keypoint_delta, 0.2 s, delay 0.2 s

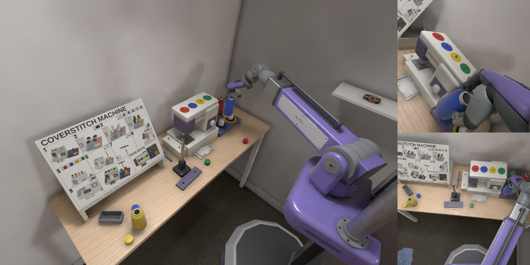R 231 633 1003, 0 100 -1, -89 0 45, 46, tips 15 14 122, 24 75 123, 6 75 123, -8 28 65, -17 30 56. Base. Camera 921, 6 66 75, 100 -8 0

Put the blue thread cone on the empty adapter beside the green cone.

R495549579489501508515501495t502523495i498488498m499489497r500500499l500500501 B500500500
